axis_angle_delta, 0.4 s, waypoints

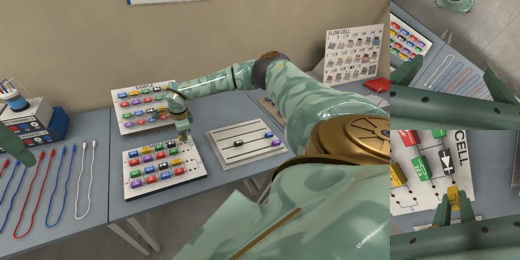R 468 -346 70, -4 -6 -100, 90 -43 -1, 16. L 341 77 414, 0 0 -100, 0 100 0, 110. Base. Head -44 46. Camera 95 -56 597, 50 -48 -72, -69 -72 0

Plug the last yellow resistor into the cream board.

right position: 0.1 0.1 -0.1; rotation: -0.08 -0.69 0.72 0.5; gripper: 0.0
left position: 0.0 0.0 0.0
base: 0.0 0.0 0.0
head: 0.1 0.0
